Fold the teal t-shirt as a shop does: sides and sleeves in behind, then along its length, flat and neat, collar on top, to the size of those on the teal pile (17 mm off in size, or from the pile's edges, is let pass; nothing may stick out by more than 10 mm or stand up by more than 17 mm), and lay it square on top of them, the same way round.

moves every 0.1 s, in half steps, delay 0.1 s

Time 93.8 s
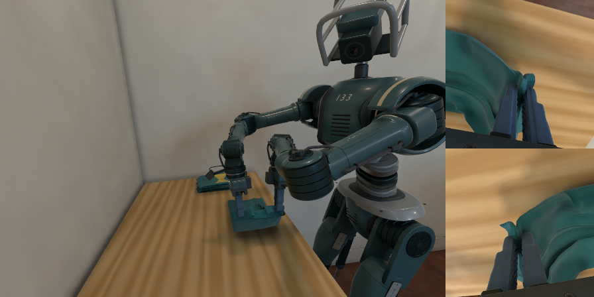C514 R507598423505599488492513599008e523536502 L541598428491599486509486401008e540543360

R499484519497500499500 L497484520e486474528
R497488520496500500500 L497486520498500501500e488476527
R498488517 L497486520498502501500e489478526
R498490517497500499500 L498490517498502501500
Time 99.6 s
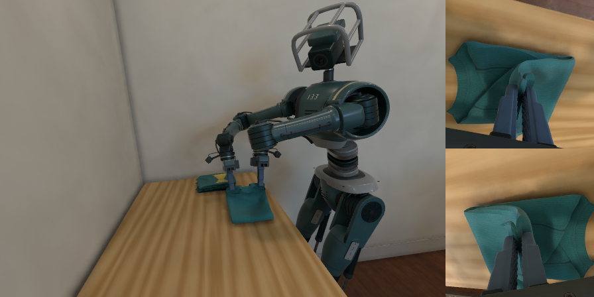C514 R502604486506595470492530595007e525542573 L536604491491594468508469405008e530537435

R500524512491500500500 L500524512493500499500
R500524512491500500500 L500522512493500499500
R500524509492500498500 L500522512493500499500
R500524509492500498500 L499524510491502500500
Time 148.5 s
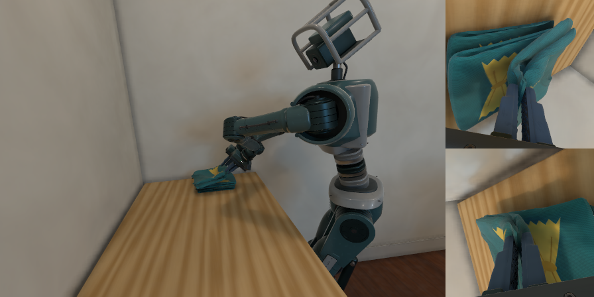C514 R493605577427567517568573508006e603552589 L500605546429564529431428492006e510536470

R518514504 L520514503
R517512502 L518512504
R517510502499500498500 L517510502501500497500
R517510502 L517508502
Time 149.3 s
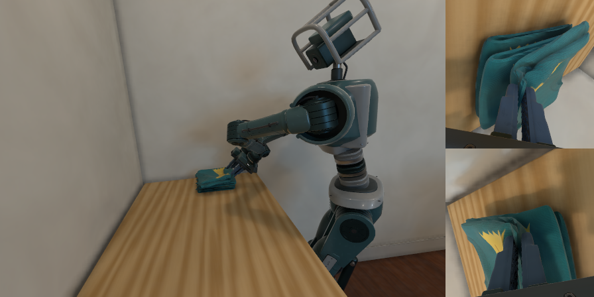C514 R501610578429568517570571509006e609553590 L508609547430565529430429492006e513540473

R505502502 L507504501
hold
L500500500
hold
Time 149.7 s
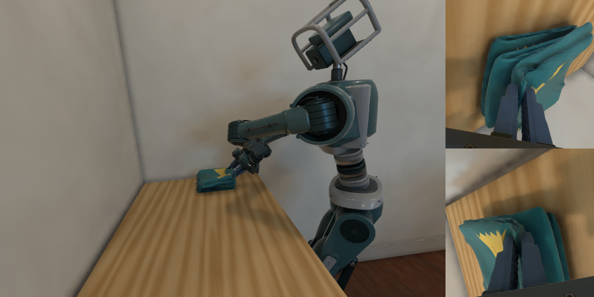C514 R502611578429569518571570508006e610554591 L509610547431566529429430491006e514540473

R500500500500500500507 L500500500500500500507
R500498500500498500500 L499498498
R502498499501498502511 L499498498499500503514
R500498500
R500498500500500500504 L500498500500500500504
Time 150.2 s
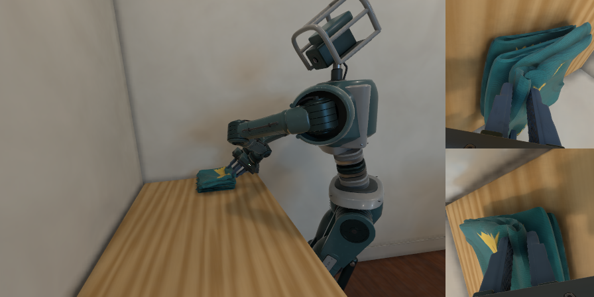C514 R502610578429568517570571509022e611553591 L509610547430565529430429491022e514540473

R500496500501500497500 L502496499501500497500
R504494500500500496500 L504494500500500496500
R512490500501500493500 L513490502501500493500
R523484504502500492504 L520484503502500492504
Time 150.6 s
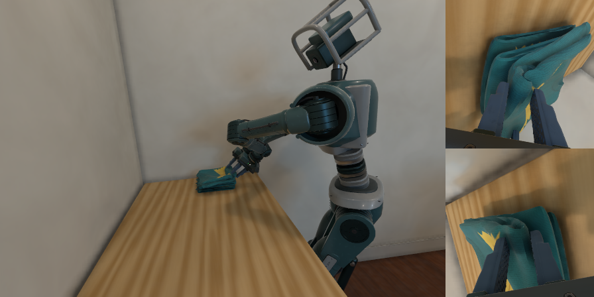C514 R503610578430569517571570509026e611553591 L510609547431566529429430491026e513539473

R526478502501500490500 L523478501501500490500
R526474502501500486506 L525474500501500486506
R522468499503500480500 L521466500502500483500
R516464500503500480506 L515462498503500480508
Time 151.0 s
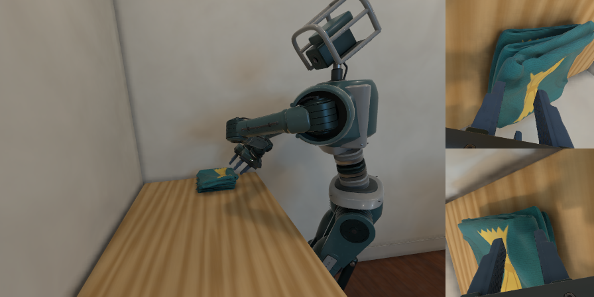C514 R508605578436574518576564510036e612548593 L515605547437572530423436491036e512537472

R508470498503500485500 L506468494499500482500
R504478495501500490507 L500476491497498486510e486478487
R502482495501500493500e487482501 L496476489496496489500
R499480494501500493509 L493474488497496486512
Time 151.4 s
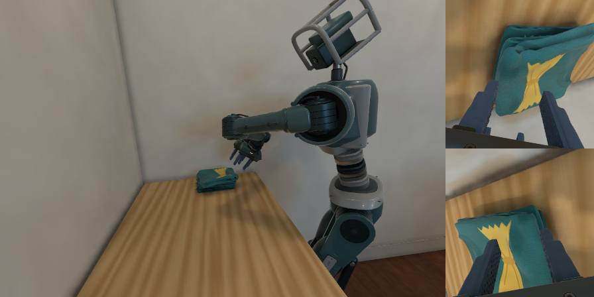C514 R510599578445581519583554511049e610543594 L516598546446579530416447490052e508533468

R497476495501500490500 L490472485496496484500
R496478493501500490510 L490472485494496485512
R494474494501500490500 L489470483493496483500
R496474493502500487510 L486470483492496482511
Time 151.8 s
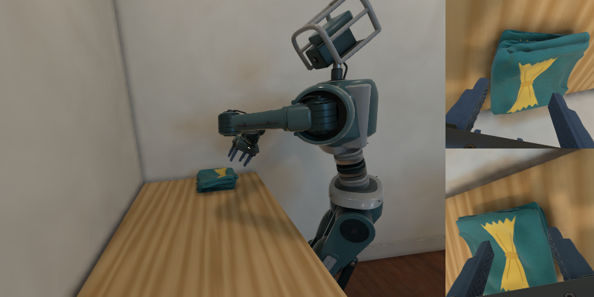C514 R510594576450584520587549511066e606540594 L515592543454585525411456489073e505529464

R493472492502500487500 L481472483492496482500
R494472494502500487510 L480474484490496483509
R494472494502500487500 L479474482490496483500
R493472492502500487509 L476474481490496483507
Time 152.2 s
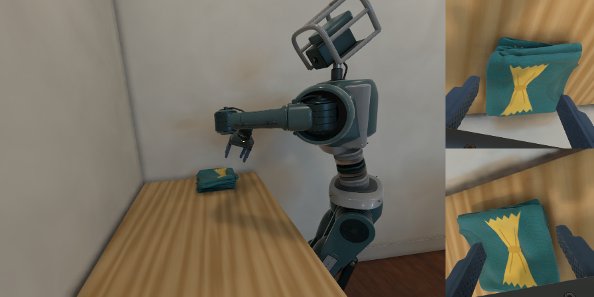C514 R508588575458588521591541512085e601536593 L511585539466592519406467489092e503526460

R491474491500500488500 L471476482489496483500
R490472494500500488507 L471478484489496483505
R490476494502500487500 L471480484489496483500
R487476493503500489505 L472482483490498485504
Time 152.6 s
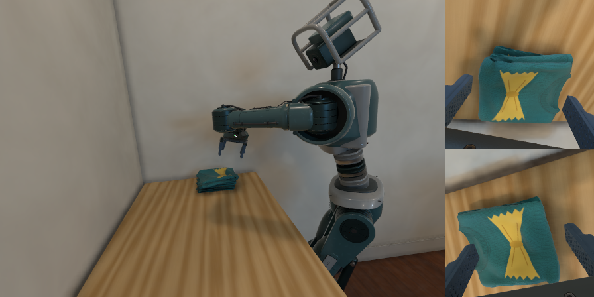C514 R507582573466592521594532512101e595532591 L505580536477597510403479489104e501524457

R488480495501500490500 L472484486490498487500
R491480496501500490504 L473488488491498489500
R493484495501500490500 L476490490492498490500
R491484496 L481492490492500490500
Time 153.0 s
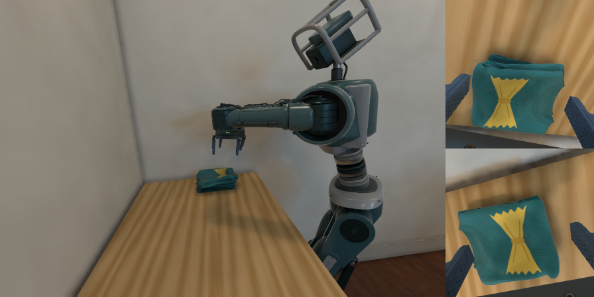C514 R505577572474594522596524513110e589529588 L499576533487599503401488488108e501523456

R496492497501500497500 L487496493
R499498498
R500500500 L500500500
hold
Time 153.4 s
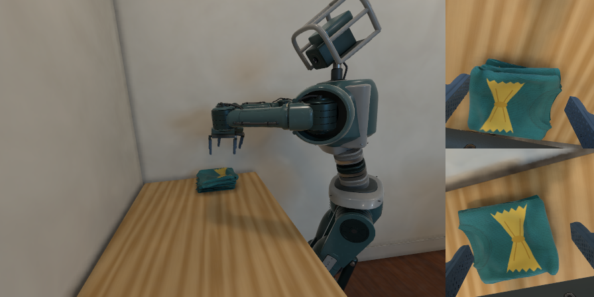C514 R503575571477594523597521513110e586528586 L496575531492600499401492489108e501523457

L500500500498500501494
L492508498499498503500
L484518493500498504488
L478526489502498503500
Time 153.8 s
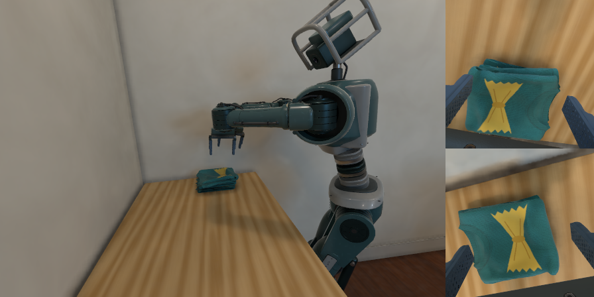C514 R503575571476594523597521513110e586528586 L495576531490600499401490488098e501523457

L476528490504500503490
L475532489505500504500
L475534489503500505488
L473536488503500505500e494508485
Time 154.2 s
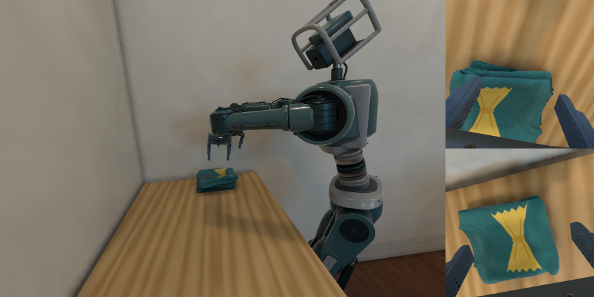C514 R503575571476594523597521513110e586528586 L490583529487599501402488487080e499526454

L474540489506500506486
L474542489506500506500
L474546489505500504486
L474546494505500504500
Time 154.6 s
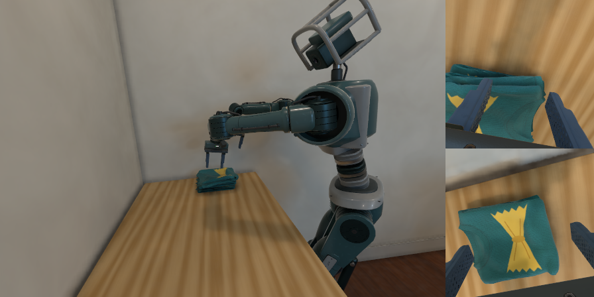C514 R503575571476594523597521513110e586528586 L484592526484599505402484487057e498529450

L475548496506500506485
L477548496506500506500
L477550496506500506484
L478548498507500505500
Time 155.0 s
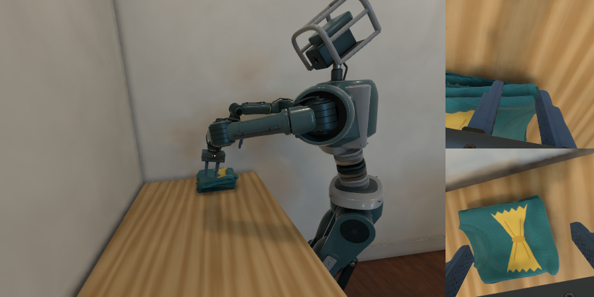C514 R503575571476594523597521513110e586528586 L479602526480598508403481486034e498535448

L478546498507500505491
L484544500
L489544501504498503500
L496540505
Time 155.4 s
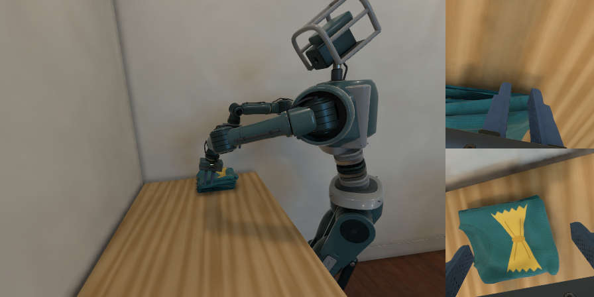C514 R503575571476594523597521513110e586528586 L475612526477597513403479485020e499540447

L498536505
L499530507e509510516
L499526510
L499514507
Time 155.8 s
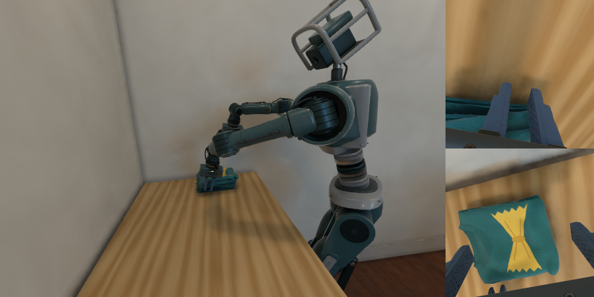C514 R503575571476594523597521513110e586528586 L474619527477596513404479484020e501544449

hold
hold
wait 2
L501500502500502500500
L499500503
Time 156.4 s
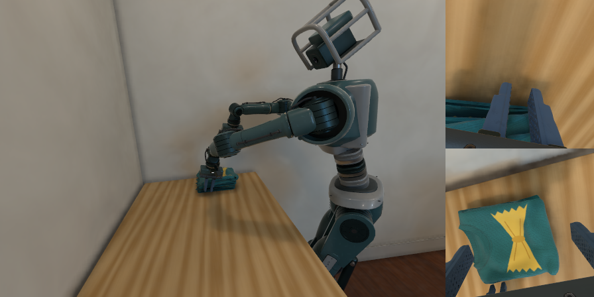C514 R503575571476594523597521513110e586528586 L474621528477596513404479484020e502545450

L498500505
L499500507
L499498507
L498498505
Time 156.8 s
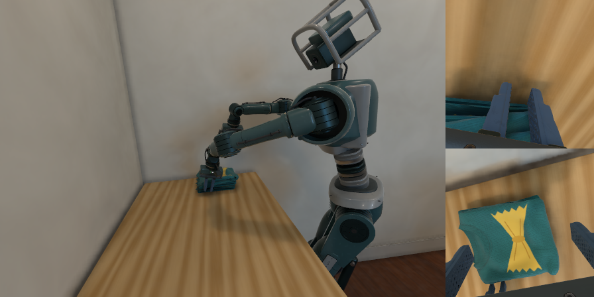C514 R503575571476594523597521513110e586528586 L474621529477596514403479485020e502545451

L498498505
L498496505
L499494507
L499494507
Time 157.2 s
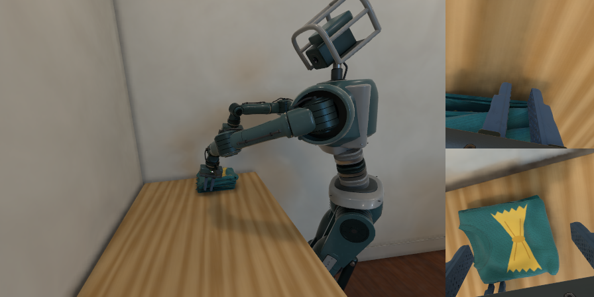C514 R503575571476594523597521513110e586528586 L474620530477596514403479485020e503545453

L501494506
L501494506
L499494507
L498494505
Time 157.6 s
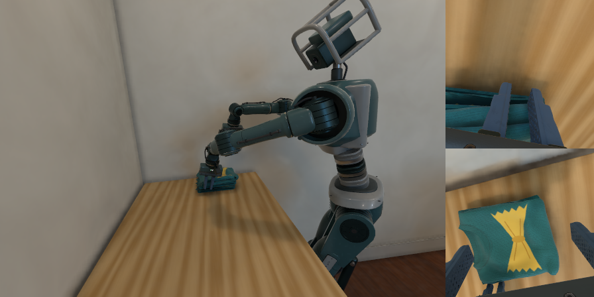C514 R503575571476594523597521513110e586528586 L474619531477596514403479485020e503544454

L498494505
L498496505
L500496504
L500496504
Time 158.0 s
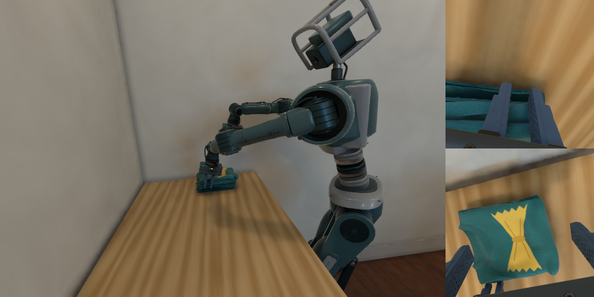C514 R503575571476594523597521513110e586528586 L474618533477596514403479485020e503544455

L500496504
L500498504
L499498503
hold
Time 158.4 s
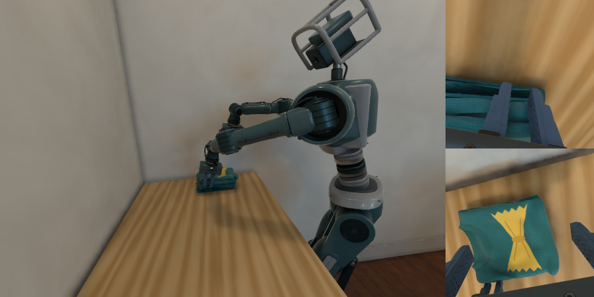C514 R503575571476594523597521513110e586528586 L474617533477596514403479485020e504544456

hold
L500500500
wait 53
L499498503502502499500
hold
L498496505501500497500
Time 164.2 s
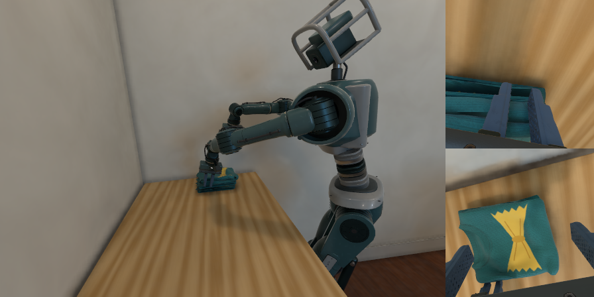C514 R503575571476594523597521513110e586528586 L474616534477596514403479485020e504544456

L499496507
L501496506500500500500
L500496504
L499494503
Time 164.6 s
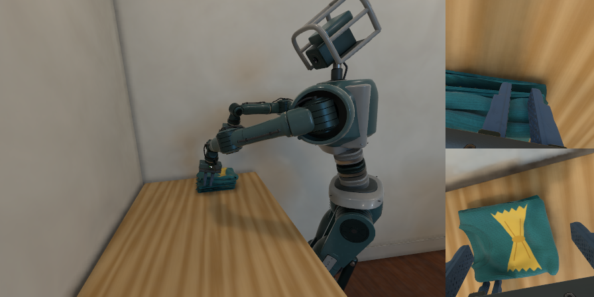C514 R503575571476594523597521513110e586528586 L474616535478596514403480485020e504543457

L499494503
hold
L500496500
L501496497
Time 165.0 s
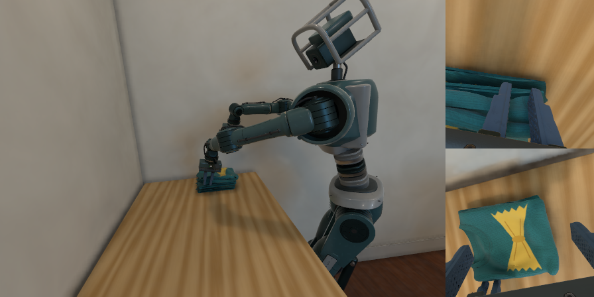C514 R503575571476594523597521513110e586528586 L473615536478596514403480485020e504543457

L501496493
L501494486
L503492480
L506488478
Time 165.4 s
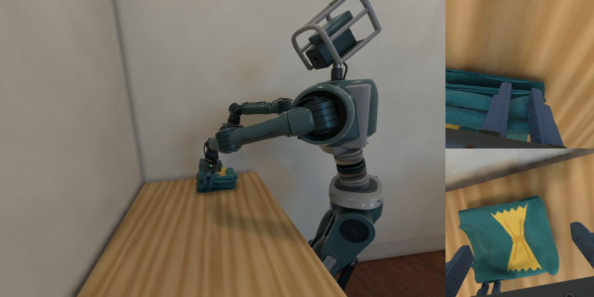C514 R503575571476594523597521513110e586528586 L474614534478596514403480485020e503542455

L509484479500500500505
L510480485499500498500
L513476490497498495508
L515470494496498493500e494476497
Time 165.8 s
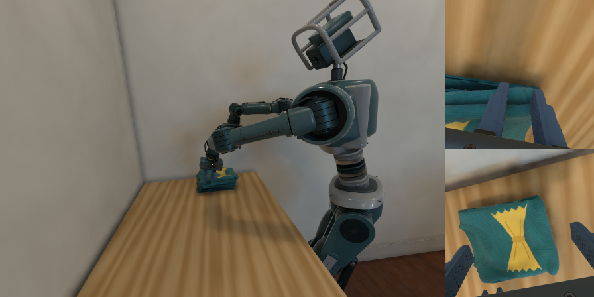C514 R503575571476594523597521513110e586528586 L476610530478596514403480485025e500541450

L519466497493500492511e497476502
R500500500 L523464496493500492500e497480506
L527462499493498492515
L528462501493498492500
